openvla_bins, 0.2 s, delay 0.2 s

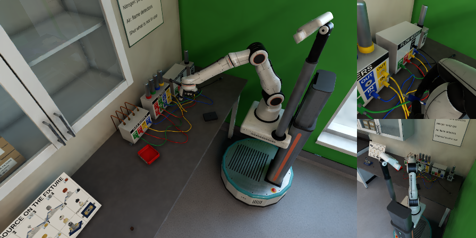R 21 -153 1569, -27 62 73, 36 -64 68, 0, tips 24 54 153, 26 81 155, 9 65 89, -14 61 79, -32 60 72. Base. Camera 2049, -7 -67 -73

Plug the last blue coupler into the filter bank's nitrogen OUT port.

102 129 151 128 130 131 0 128 128 128 128 128 128 128 128 128 128 128 128 128 128 128 128 128 128
